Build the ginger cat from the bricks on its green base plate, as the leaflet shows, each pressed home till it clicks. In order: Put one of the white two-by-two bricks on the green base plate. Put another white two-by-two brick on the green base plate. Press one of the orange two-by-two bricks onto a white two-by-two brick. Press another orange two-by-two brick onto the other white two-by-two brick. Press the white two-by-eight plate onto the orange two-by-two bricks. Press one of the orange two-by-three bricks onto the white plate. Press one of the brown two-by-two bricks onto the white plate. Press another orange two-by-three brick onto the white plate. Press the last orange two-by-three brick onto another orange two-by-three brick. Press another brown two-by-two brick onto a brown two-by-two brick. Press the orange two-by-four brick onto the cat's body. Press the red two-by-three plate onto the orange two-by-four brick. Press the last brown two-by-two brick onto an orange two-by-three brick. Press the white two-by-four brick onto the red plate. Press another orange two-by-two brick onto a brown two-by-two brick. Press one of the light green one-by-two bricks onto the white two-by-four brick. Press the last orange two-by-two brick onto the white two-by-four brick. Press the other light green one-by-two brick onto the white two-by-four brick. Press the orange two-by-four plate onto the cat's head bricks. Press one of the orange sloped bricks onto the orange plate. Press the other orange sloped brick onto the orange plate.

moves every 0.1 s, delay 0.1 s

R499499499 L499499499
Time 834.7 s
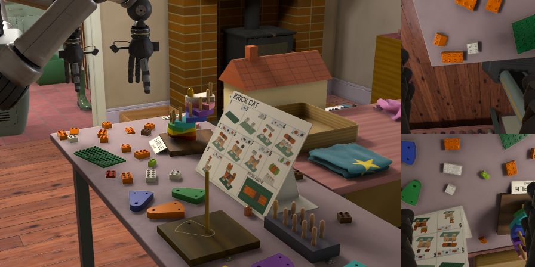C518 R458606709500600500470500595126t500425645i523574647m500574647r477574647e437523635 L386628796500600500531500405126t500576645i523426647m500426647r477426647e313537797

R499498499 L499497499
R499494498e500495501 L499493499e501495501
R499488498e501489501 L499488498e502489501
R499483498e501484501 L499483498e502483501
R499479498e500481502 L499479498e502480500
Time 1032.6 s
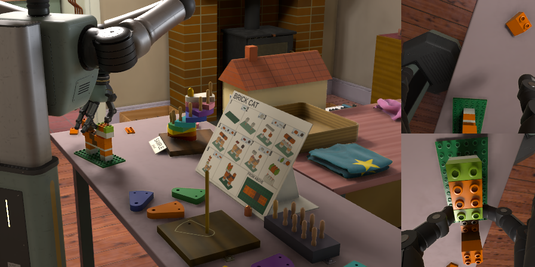C518 R416650741493600500426495432024t500478644i523584643m500521646r477580645e488549737 L369651788500600500574501568126t500572647i523398630m500426647r477398629e302551786

Rt500519493i500504497m500471488 Lt500501499m500502500
R500504499t500507498i500501499m500489497 L500498499t500496499m500505500
R500502499501500500500t500499500i500501500m500500501 L500495499t500492500m500508500
R500501499 L501490499500502500500t500490500m500510500
R500500499t500499500m500499500 L501484499500503500500t500490500m500510500
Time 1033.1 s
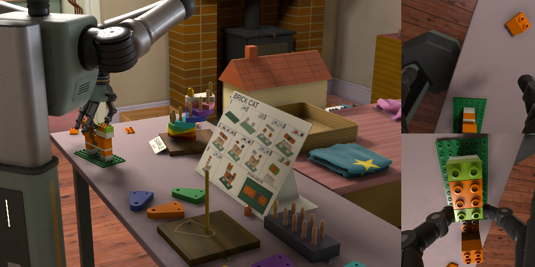C518 R416650741493600501426496432028t500477644i523582644m500522646r477580645e488549737 L369650789500600500574501567118t500569645i523397629m500433647r477398629e302550785

Rt500499500m500500499 L501476499501504500500t500491500m500510500
R500499498t500497500i500504498m500502499r500504498 L502469499500504500500t500493499m500511499e499476492
R501498498t500492500i500508495m500507500r500510494 L504462498500504500500t500494499m500511499e502468489
R501495499t500487500i500509494m500511500r500515490 L506457498500504500500t500494500m500511500e504464487
R501490499i500512491m500510501r500515490 L510455498500504500500t500493500m500510497e508465487
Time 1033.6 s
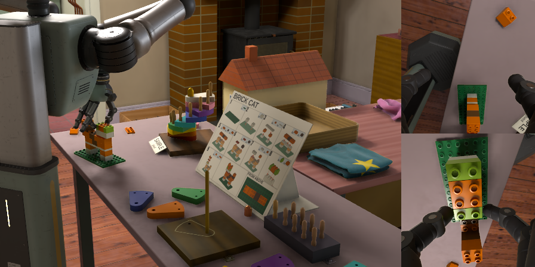C518 R416650741493600501426496432037t500472644i523589640m500527646r477586641e488548736 L370634789500600500579500561090t500557645i523397629m500450646r477398629e301540782

R501483499t500493501i500509493r500512491 L515455499500504500500t500492500m500511492e513468488
R502474500i500504496r500508494 L523462498500504501500t500491500m500511488e523468490
R503466501i500504497e507476486 L531471499500504501500t500491497m500510487e531472494
R506460502i500507494r500504496e509473481 L537486499500504500500t500491494m500504493e537484502
R510455505i500508493r500503497e512473477 L542500500500504500500t500491492m500504496e541494508
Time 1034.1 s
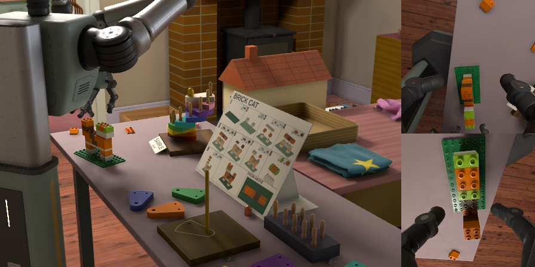C518 R417636742493600501426496432054t500463645i523596635m500535647r477600632e490540732 L382614789500600500583500555061t500546644i523397629m500467633r477398629e310522775

R515454509499500500500i500504496r500503497e515475473 L543514503500504500500t500491489e545503512
R520455512i500502498r500504496 L542523506500504499500t500491488e544512515
R526460516i500503497e514477469 L539528510500504499500t500493495m500503499e541520517
R531466519i500503498e511477469 L535531513500504499500t500495501i500504504m500512496r500502502
R536473522i500504496e508480471 L532534515500504499500t500503501i500501500m500500499r500500499
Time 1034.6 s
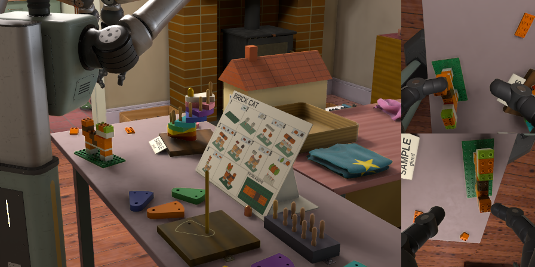C518 R429613749493600501427495432054t500463645i523600632m500535647r477600632e498526717 L405625792500600500587501549044t500533631i523397629m500471630r477398629e333525781

R540480524499500499500i500502498e505484476 L529535518500504499500t500500498i500500499m500497501
R544487526e505493485 L526538521500504500500i500498498
R546493527e504495489 L524538523501504499500t500499498r500498498
R547498526e501493491 L522539524501504499500i500499500r500498498
R547501524e501498496 L519539524501504499500
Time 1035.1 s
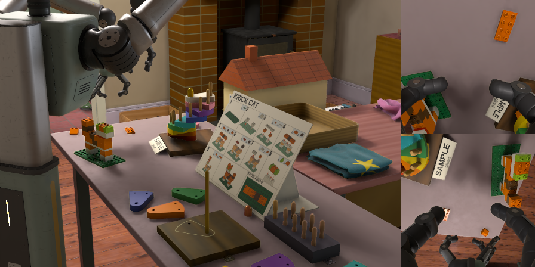C518 R450605762493600499427494432054t500463645i523603629m500535647r477600632e502519705 L419643802500600499591501542044t500532630i523397629m500470631r477401633e353538786

R548503521e503503500 L518540523501504499500
R549504518 L517540522501504499500r500498498e529538500
R551504515500500499500 L514539520500504500500r500495495e526542499
R551505511 L512537516500503499500e521543498
R551505506 L508532512501503499500e516538497
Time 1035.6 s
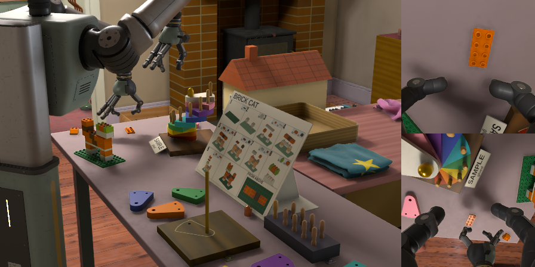C518 R480607774493600499427494432054t500463645i523603629m500535647r477600632e504520702 L430668816499600499594501534044t500532629i523397629m500470631r477403634e369557786

R551505501 L504527508501503500500
R551505496500500499500 L503519504501503499500
R552506493 L501514501501502499500
R551507489 L499508500
R549507486499500499500 L499504499500501500500
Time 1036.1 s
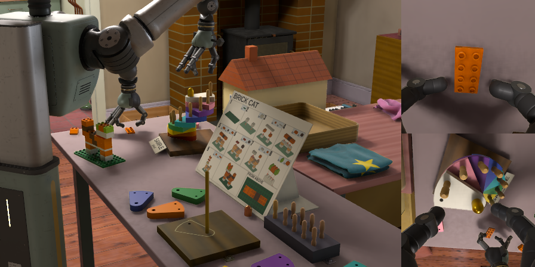C518 R510611773493600498427494432054t500463645i523603629m500535647r477600632e508524700 L432680820500600500595500530044t500532629i523397629m500470631r477402633e375570785

R548509482
R545512480 L498500499
R542517478
R539523478
R533530479
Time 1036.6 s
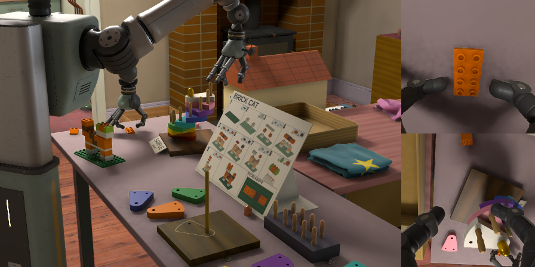C518 R535618763493600497427494432054t500463645i523603629m500535647r477600632e514529695 L432681819500600500596500529044t500532629i523397629m500470631r477402633e375571784

R526536480499500499500e516528495
R518542481e518535494
R511547483e517537493
R504549486e514538494
R498549487e511535496
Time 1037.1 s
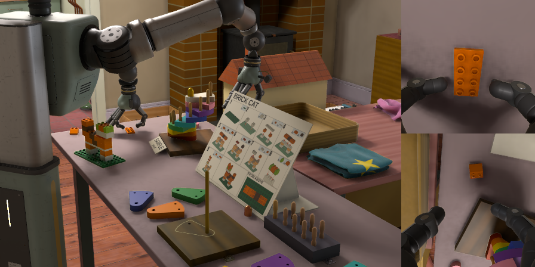C518 R547642753494600496427493432054t500463645i523603629m500535647r477600632e524545690 L432681820500600500596500529044t500532629i523397629m500470631r477402633e375571785

R493547489e508532498
R490544492500500499500e505529501
R490538493e503525502
R490531495e502522501
R492521497500500500500e501516503
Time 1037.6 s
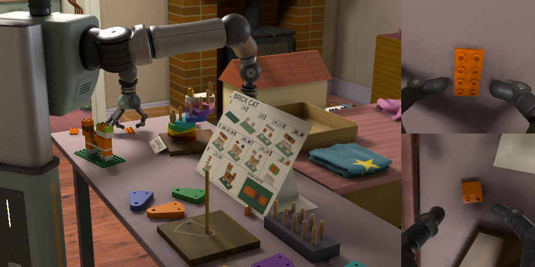C518 R544666748495600496427493433054t500463645i523603629m500535647r477600632e528561687 L432681820500600500596500529044t500532629i523397629m500470631r477402633e375571785

R494514498 Le503505499
R496508498
R497504498
R498501499
hold
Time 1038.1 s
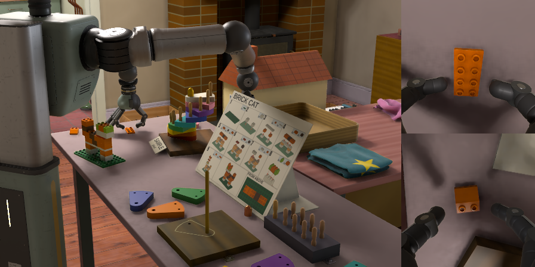C518 R542673748495600495427493432054t500463645i523603629m500535647r477600632e529566687 L432681820500600500596500529044t500532629i523397629m500470631r477402633e375572785

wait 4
R497498500 L497500500
hold
hold
hold
L498503499500499500500t500495500m500503500
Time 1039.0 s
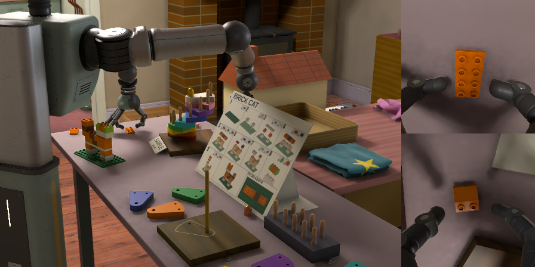C518 R542673748495600495427493432054t500463645i523603629m500535647r477600632e529566687 L432681820500600500596500529044t500532629i523397629m500470631r477402633e375572785

L498506499t500493500m500505500
L499507499m500505500
L499506500m500505500
L499503500t500497500m500505500
L499501499m500505500
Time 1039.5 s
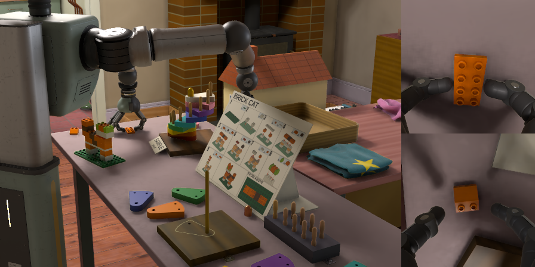C518 R542673748495600495427493432054t500463645i523603629m500535647r477600632e529566687 L432684820500600500595500530032t500526629i523397629m500476631r477402633e376575784

Lt500498500m500505500e502507498
Lt500502500m500501500
Lt500500499i500501501m500503499r500497497
R499499500 Lt500499499i500504503m500504498r500501500
Lt500497499i500506505m500505498r500502502
Li500506505r500503502
